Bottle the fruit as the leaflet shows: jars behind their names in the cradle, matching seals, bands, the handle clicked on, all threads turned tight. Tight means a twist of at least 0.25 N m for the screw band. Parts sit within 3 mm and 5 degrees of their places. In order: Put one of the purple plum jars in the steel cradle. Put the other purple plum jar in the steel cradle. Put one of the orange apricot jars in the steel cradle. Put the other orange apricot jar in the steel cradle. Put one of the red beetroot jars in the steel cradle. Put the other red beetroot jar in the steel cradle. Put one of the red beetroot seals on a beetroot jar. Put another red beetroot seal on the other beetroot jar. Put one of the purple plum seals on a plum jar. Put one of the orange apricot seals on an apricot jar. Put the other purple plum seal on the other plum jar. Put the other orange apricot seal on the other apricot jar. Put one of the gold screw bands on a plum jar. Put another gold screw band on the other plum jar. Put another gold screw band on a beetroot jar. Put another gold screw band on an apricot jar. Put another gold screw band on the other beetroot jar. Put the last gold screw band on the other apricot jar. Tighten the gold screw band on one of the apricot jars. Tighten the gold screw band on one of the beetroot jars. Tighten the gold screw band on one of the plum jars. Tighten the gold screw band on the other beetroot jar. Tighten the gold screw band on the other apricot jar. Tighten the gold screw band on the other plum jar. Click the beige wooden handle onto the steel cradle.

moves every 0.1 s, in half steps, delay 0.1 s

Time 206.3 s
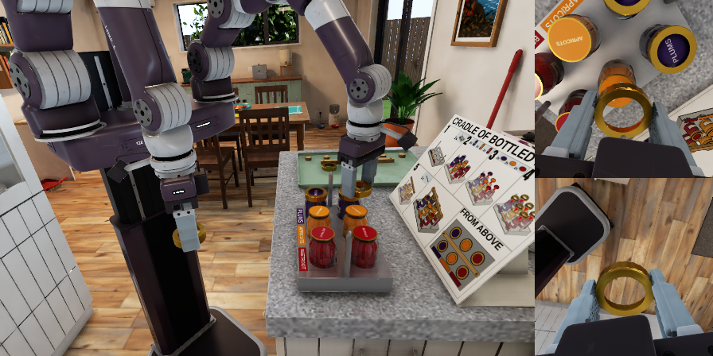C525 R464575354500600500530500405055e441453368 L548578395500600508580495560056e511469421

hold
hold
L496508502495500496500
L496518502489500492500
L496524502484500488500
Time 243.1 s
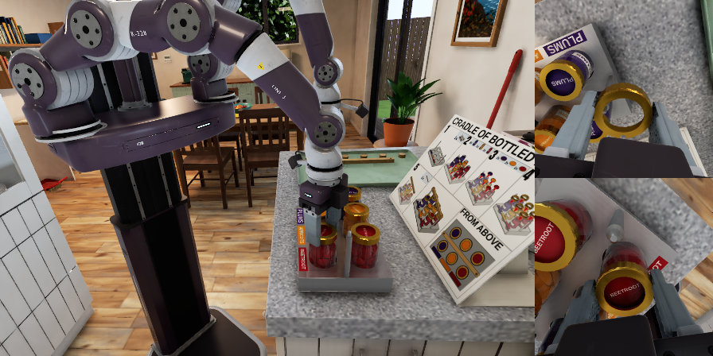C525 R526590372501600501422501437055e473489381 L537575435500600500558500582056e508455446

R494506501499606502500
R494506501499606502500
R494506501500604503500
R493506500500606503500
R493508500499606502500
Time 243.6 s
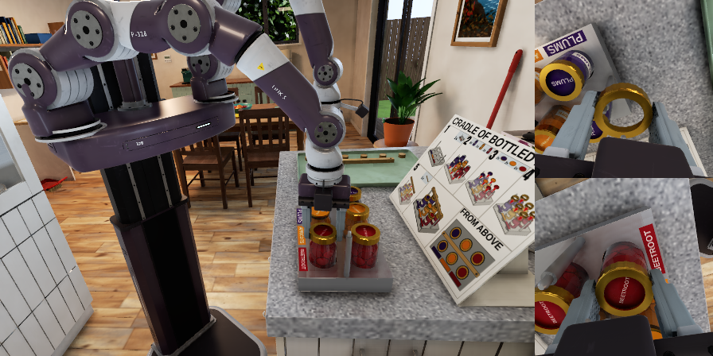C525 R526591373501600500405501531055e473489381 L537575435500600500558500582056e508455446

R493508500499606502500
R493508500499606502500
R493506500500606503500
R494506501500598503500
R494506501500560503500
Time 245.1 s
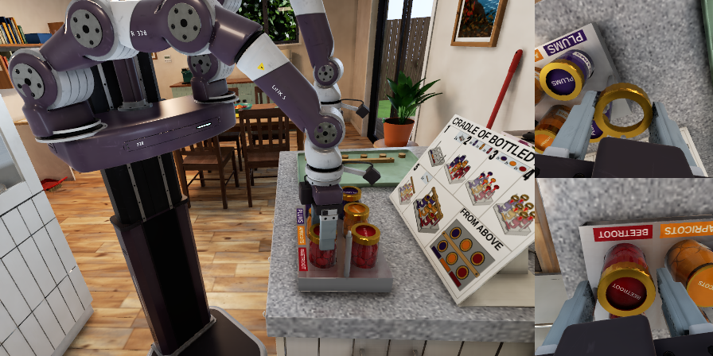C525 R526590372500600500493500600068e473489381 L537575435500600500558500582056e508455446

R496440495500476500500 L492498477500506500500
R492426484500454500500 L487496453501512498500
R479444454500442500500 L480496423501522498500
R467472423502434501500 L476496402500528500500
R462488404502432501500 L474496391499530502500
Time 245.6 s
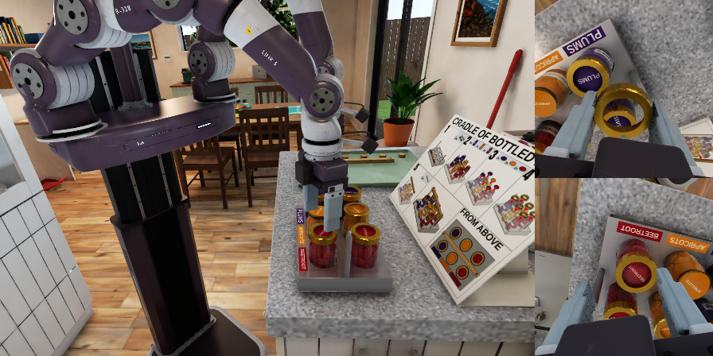C525 R524577368501600500464501593068e469478379 L535575426501600501565499576056e506456440

R460496396500432500500 L474498391499532502500
R459500397500430500500 L476500398497530500500
R460498403500432500500 L477504411497526500500
R465498419500444500500 L483512440497520500500
R474498438500458500500 L491518471497516500500
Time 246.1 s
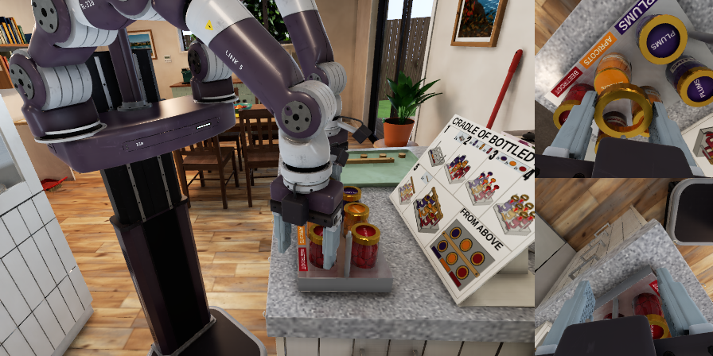C525 R513575338500600501412500547068e463476364 L528576396501600501584499554056e501460424

R485498466497476500500 L497512490
R494498491497492500500
hold
hold
hold
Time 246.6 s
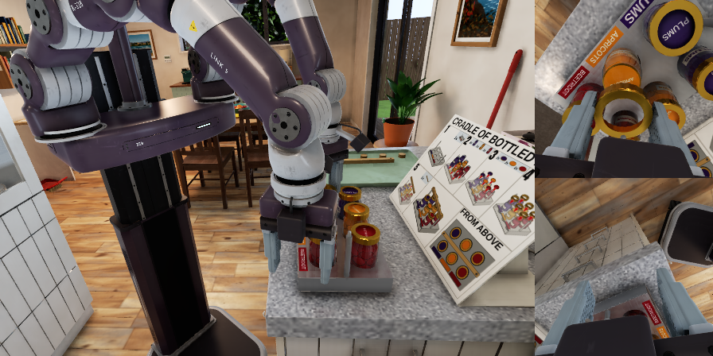C525 R510575332500600500406500533068e461477359 L528578394500600500587500549056e501462422

hold
R499500502
R499500504 L499498502
R499498504
hold
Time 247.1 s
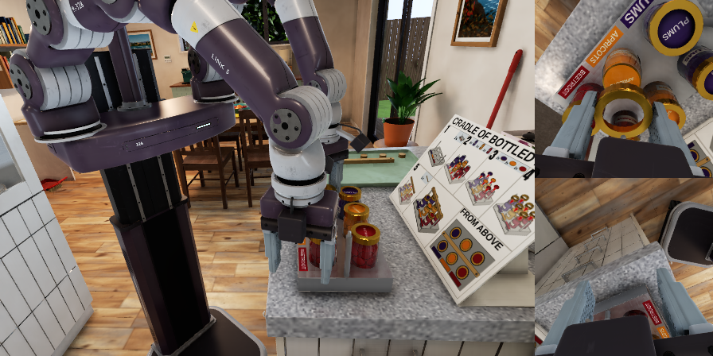C525 R510576332500600500406500534068e461477359 L528578394500600500587500549056e501462422

hold
L499500502
L499504502503500502500
L496512502508500506500
L494522501514500508500
L493530500518500509500
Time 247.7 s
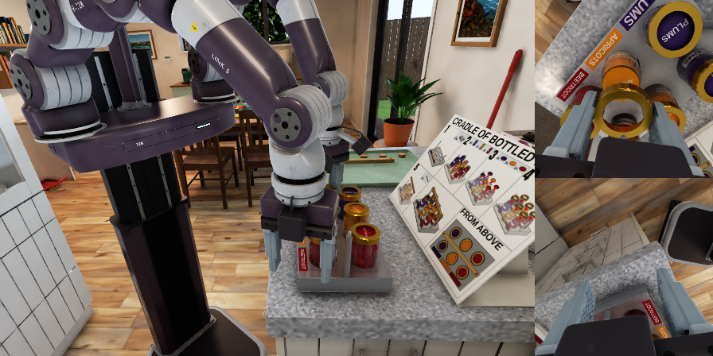C525 R511576332500600500406500534068e461477359 L528579394498600503587500549056e502464420

L493532500520500510500
L494528501517500510500
L496520502511500506500
L496514502
L495508504
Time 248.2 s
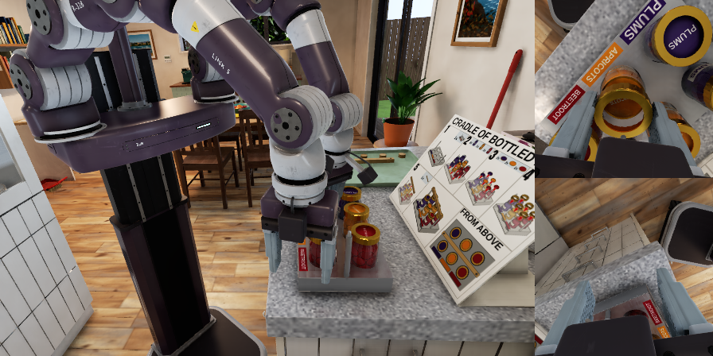C525 R511576332500600500406500534068e461477359 L527587394489598519587500549056e506475413

L495504506500500500500
L494500508
L494500508
L495500506497500498500
L498500503489500494500
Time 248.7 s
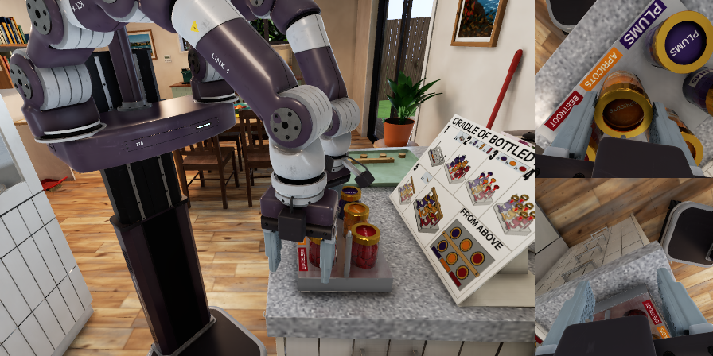C525 R511576332500600500406500534068e461477359 L526589395489598519587500549056e506476413

L498502503484500491500
L498502503483500490500
L497502500483500490500
L498502499482500491500
L500502500488500493500
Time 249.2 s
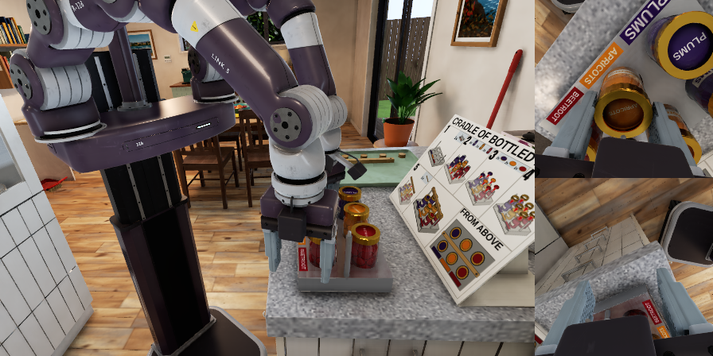C525 R510576332500600500406500534068e461477359 L526590395497600506587499549056e504472417

L500502500495500496500
L498502499498500499500
L498500499
hold
hold
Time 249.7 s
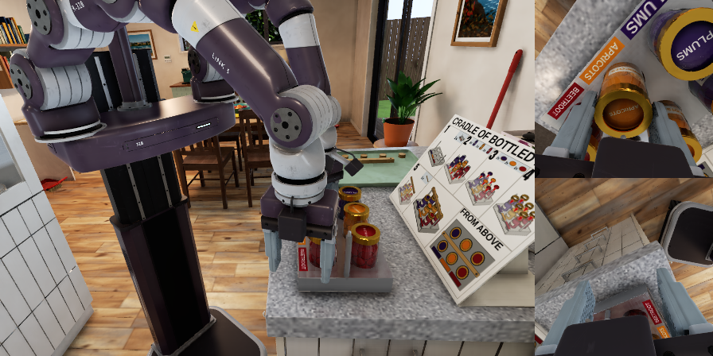C525 R511576332500600500406500534068e461477359 L526591395500600500587500549056e504471418

L498502499498522499500
L497506500500548500500
L499508502500574500500
L499508502501596498500
L497510500501604498500
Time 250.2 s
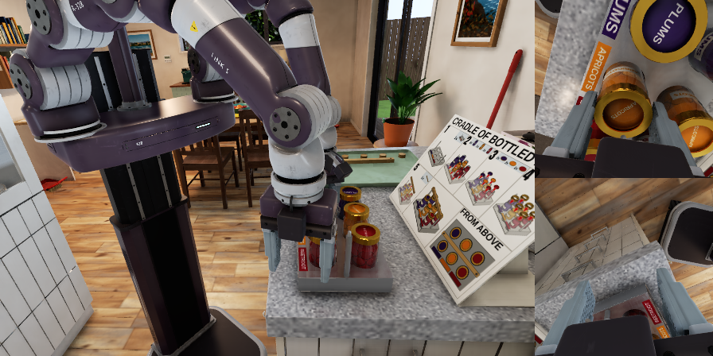C525 R510576332500600500406500534068e461477359 L526591395500600500600500508056e504471418

L497510500501606498500
L497508500500606500500
L497508500500604500500
L497508500501604498500
L497508500501606498500
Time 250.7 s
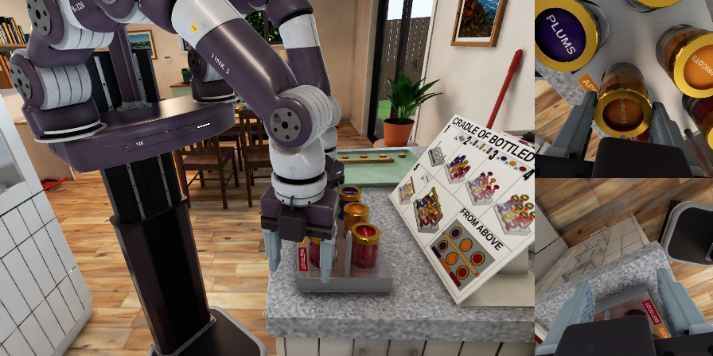C525 R510576332500600500406500534068e461478359 L526591395500600500561500421056e504471418

L497508500501606498500
L497508500500606500500
L496508502502606501500
L496508502503606500500
L496508502501604498500
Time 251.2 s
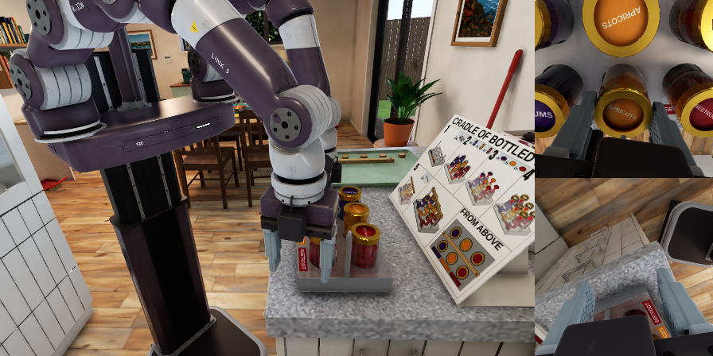C525 R510576332500600500406500534068e461478359 L526591395500600500466500406056e505472418

L496508502501606498500
L498508503503606500500
L498508503503604500500
L498508503501604498500
L498508503501604498500
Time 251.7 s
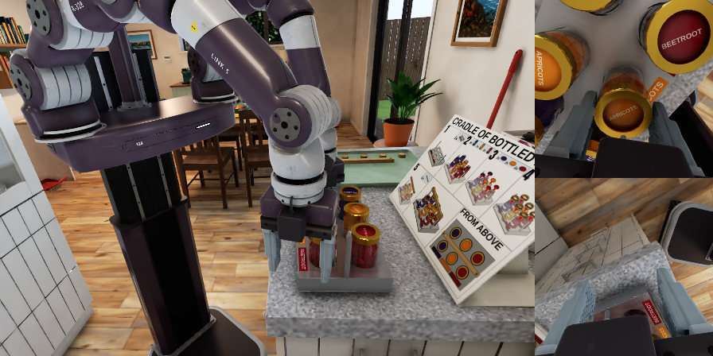C525 R510576332500600500406500534068e461478359 L526591395500600499403500477056e505472418

L499508502501606498500
L499508502502606497500
L499508502502606497500
L499508502501604498500
L499508502500604500500
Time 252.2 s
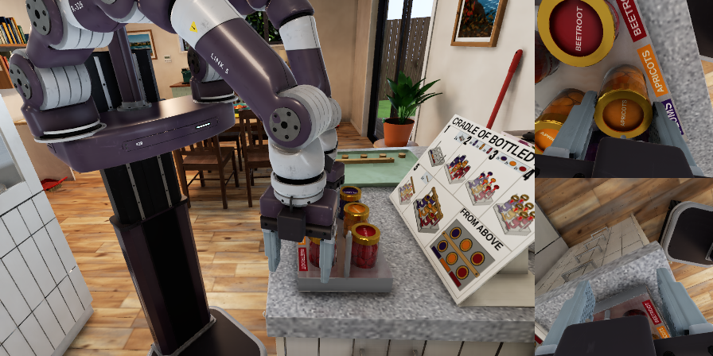C525 R510576332500600500406500534068e461478359 L526592395500600500428500570056e505472417

L499508502500606500500
L499508502500606497500
L499508502500606497500
L499508502500606500500
L499508502500598500500
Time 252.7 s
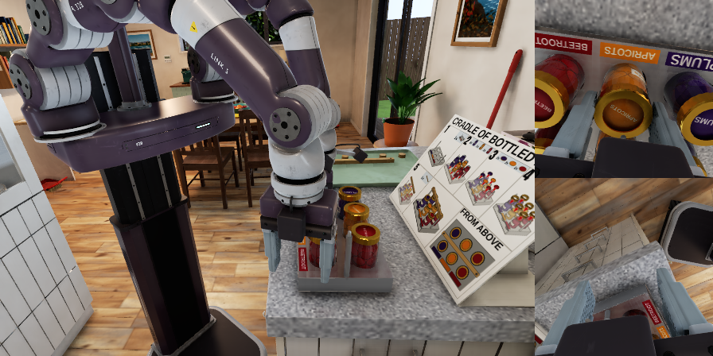C525 R510576332500600500406500534068e461478359 L526592395500600500520500598056e505472417

L497508500500560500500
L497508500500522500500
hold
hold
L497504500500502500512
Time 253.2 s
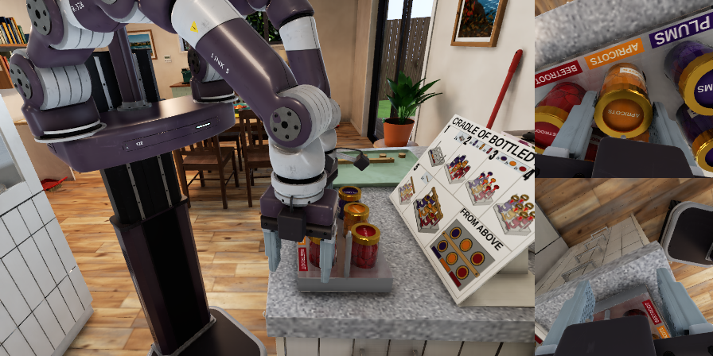C525 R510576332500600500406500534068e461478359 L526592395500600500554500584056e505472417

L497500500
hold
R496498505500496500512 L499496502
R486496522500480500500 L498486503
R474496545500458500500 L496474502500492500500
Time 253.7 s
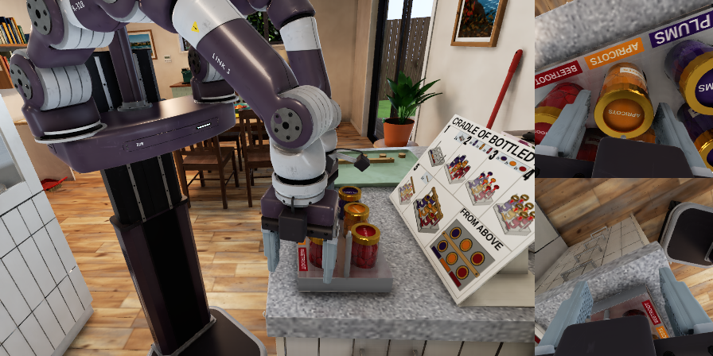C525 R510576333500600500405500530080e461477359 L526592395500600500555500583068e505472417

R461494573501430498500 L496464502500468500500
R454494593501410498500 L498460503500440500500
R449494599500402500500 L499462502500416500500
R449494599502400501500 L499466502500400500500
R449494599502400501500 L498468499500396500500
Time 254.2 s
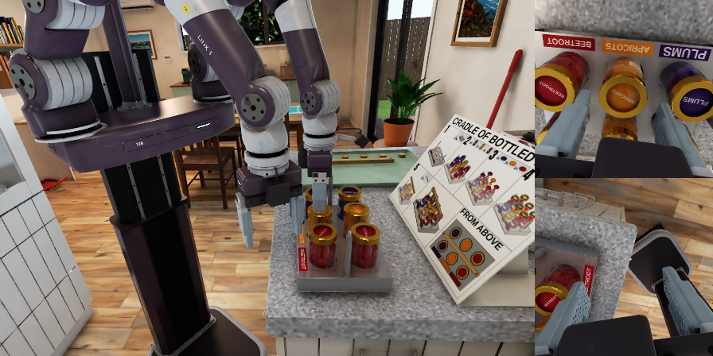C525 R500575355501600499410501457080e457465370 L526582395501600500506500600068e502465420

R448494601502400501500 L500470500499394502500
R449496599502400501500 L506474502499394502500
R451496596502404501500 L514482501500394500500
R459496579502422501500 L523488500500394500500
R468496556502444501500 L528494499499394502500
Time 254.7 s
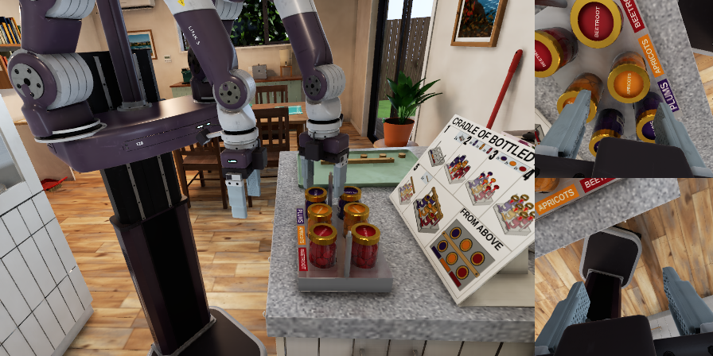C525 R487574381501600499480500402080e452457385 L529576395501600500418501558068e501461423

R484498528502470501500 L530496497499394502500
R494500508 L530494497500396500500
L530494500500394500500
L528494499500396500500
L527494500500396500500
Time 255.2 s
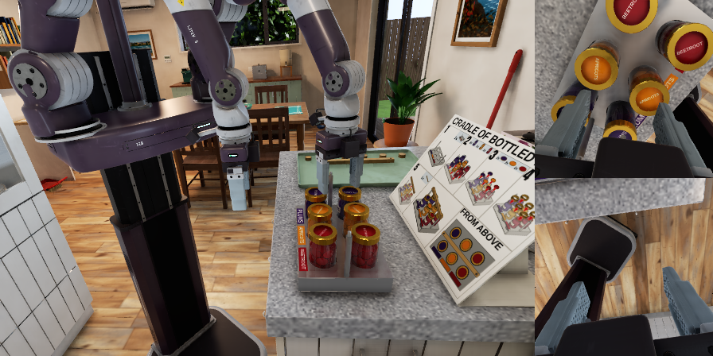C525 R484574387500600500500500400080e450455390 L538575394500600500408500461068e505463423

L529494501498392499500
L530494500498394499500
L528494499500400500500
L521494498500418500500
L513496500498440499500
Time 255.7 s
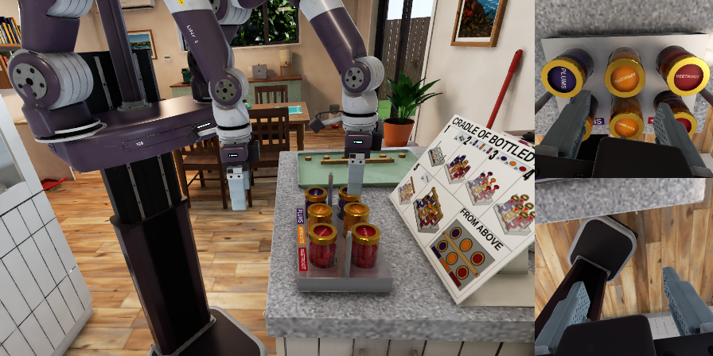C525 R484573387500600500499500400080e450455390 L546574394500600500481500402068e509465424

L507496500498468499500
hold
L497498500
hold
R500498500500500497500 L497502500
R510500503500500487500 L497516500
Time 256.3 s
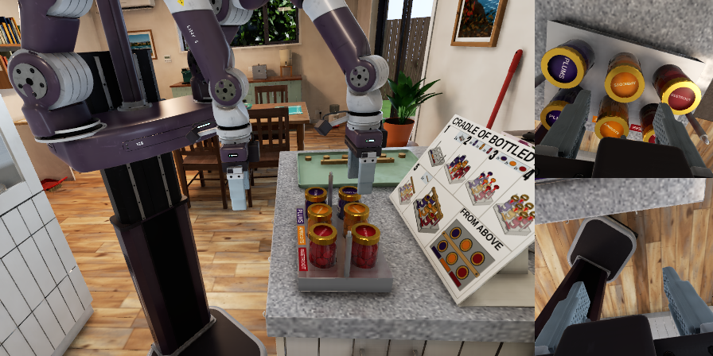C525 R484573387500600500499500400080e450455390 L548573394500600500502500400068e510466424

R522502507501500476500 L497530500
R528502509501498468500 L496532499
R531502508501500466500 L496526499
R532500507499500464500 L497522500
R531500505499500464500 L497512500
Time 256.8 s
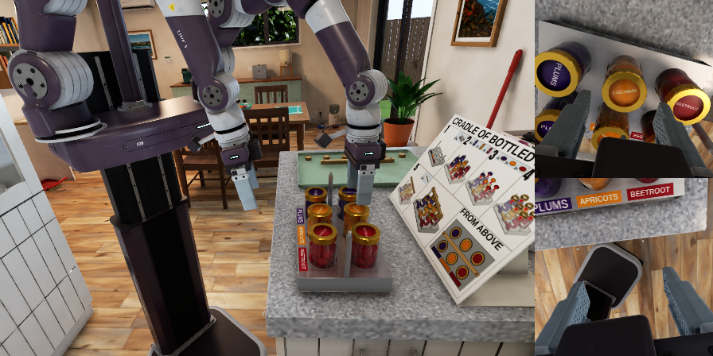C525 R491574388522598501500501400080e448456391 L548580394500600500501500400068e512470423

R527500507501500466500
R524498508501500468500
R516498505498500479500e452538504
R506498502500500490500e486512502
hold
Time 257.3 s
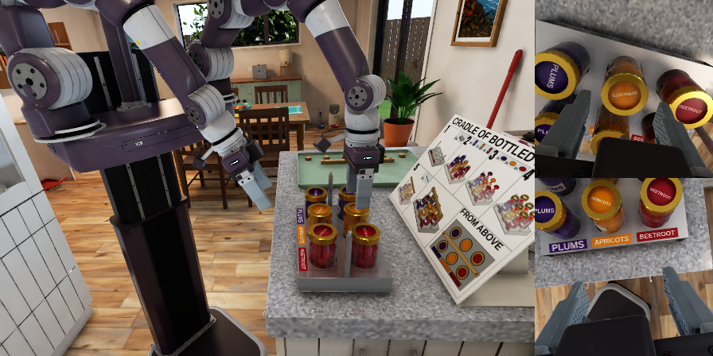C525 R498575390548588500500500400080e429469392 L547582394500600500501500400068e513472422

R502498501
hold
hold
hold
hold
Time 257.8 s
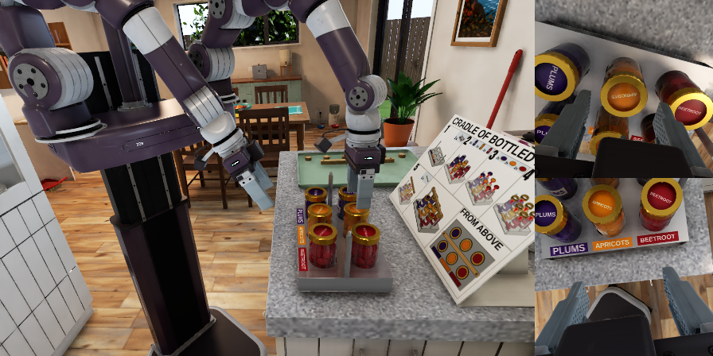C525 R499575390549587500500500400080e428469392 L548582394500600500501500400068e512472422

R498500499497502500500
R498506486493504500500
R496514465483508500500
R499518444474514495500e526510499
R510516433466516485500e539514501 Le500500500
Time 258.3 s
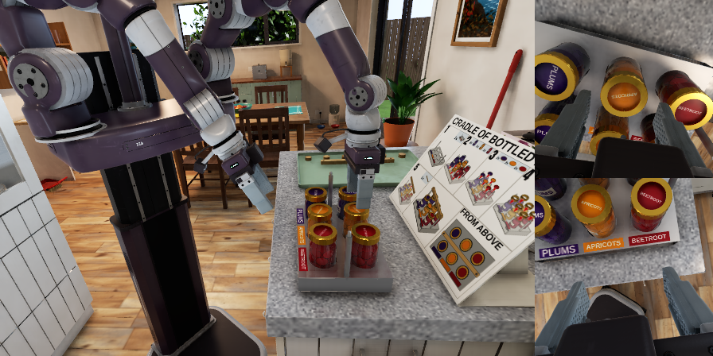C525 R499576386549587493497494400080e429470392 L548582394500600500501500400068e513472422

R528506439466512472500e548518503 Le499502502
R546494465473504460500e551526505 Le498502503
R557484500485494446500e550532507 Le498502503
R557478540503484442500
R546478572519476447500
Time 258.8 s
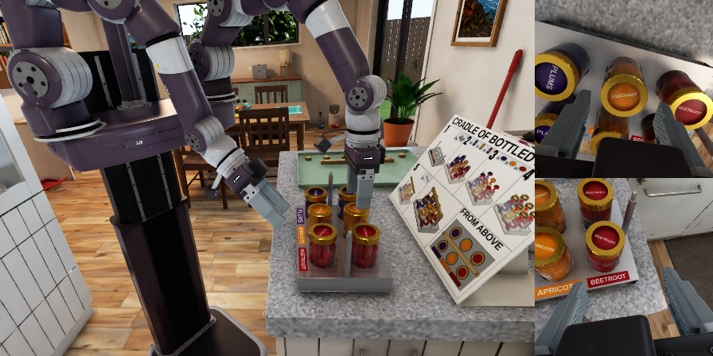C525 R508578374570565470484473405080e442476393 L548582394500600500501500400068e512472423

R528482583528472456500
R513484577531474465500
R504490555524482478500
R500494527513490490500
hold
